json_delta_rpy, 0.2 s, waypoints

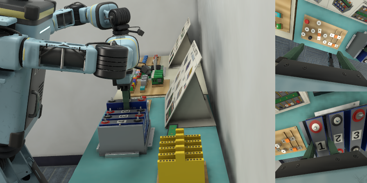R 384 63 112, -1 1 -100, -10 -99 -1, 39. L 376 333 204, 0 1 -100, 0 -100 -1, 110. Base. Camera 440 -1474 572, -1 97 -26, 100 -1 -9

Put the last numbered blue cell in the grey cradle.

{"right": {"position": {"x": -1.4, "y": 0.1, "z": -13.0}, "rotation": {"roll": 0.0, "pitch": 0.0, "yaw": -0.1}, "grip": 0.26}, "left": {"position": {"x": -0.2, "y": 0.2, "z": 0.2}}}
